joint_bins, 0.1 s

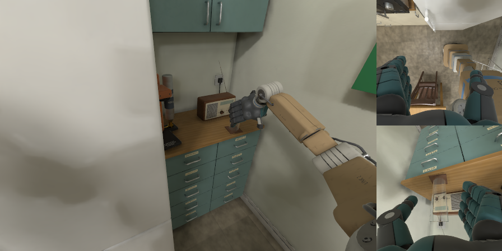R joints 30 60 75 -136 72 108, 660 -652 167, 59 -25 -77, 39 92 0, 114, tips 0 -71 180, 43 69 183, 14 69 183, -14 69 183, -43 69 183. L joints 26 146 115 -29 92 -69, 280 337 459, 0 0 -100, 0 -100 0, 156, tips 0 97 180, 43 -93 183, 14 -93 183, -14 -93 183, -43 -93 183. Torso joints 565. Camera 101 -41 577, 77 -37 -52, -43 -90 0

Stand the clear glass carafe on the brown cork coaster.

done
